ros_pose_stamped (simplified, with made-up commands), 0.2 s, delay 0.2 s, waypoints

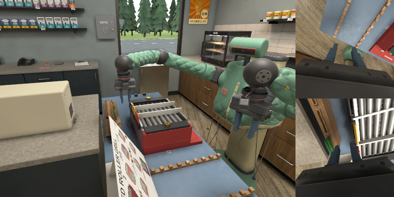R 926 63 240, 0 1 -100, -100 1 0, 30. L 582 535 282, 0 0 -100, 24 -97 0, 42. Base. Camera 1038 898 613, -26 -88 -40, -96 28 0
right_pose: {position: {x: 0.9262, y: 0.0634, z: 0.2402}, orientation: {x: -0.704, y: 0.710, z: 0.003, w: 0.001}}
right_gripper: {position: 0.0298}
left_pose: {position: {x: 0.5819, y: 0.5354, z: 0.2819}, orientation: {x: 0.993, y: 0.122, z: -0.001, w: 0.001}}
left_gripper: {position: 0.0418}
base: {forward: 0.0000, left: 0.0000, turn_left: 0.000}

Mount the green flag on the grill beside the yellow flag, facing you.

right_pose: {position: {x: 0.9896, y: 0.0804, z: 0.2246}, orientation: {x: -0.707, y: 0.707, z: -0.002, w: -0.002}}
left_pose: {position: {x: 0.5822, y: 0.5356, z: 0.2810}, orientation: {x: 0.993, y: 0.122, z: -0.001, w: 0.001}}
base: {forward: 0.0000, left: -0.0001, turn_left: -0.001}
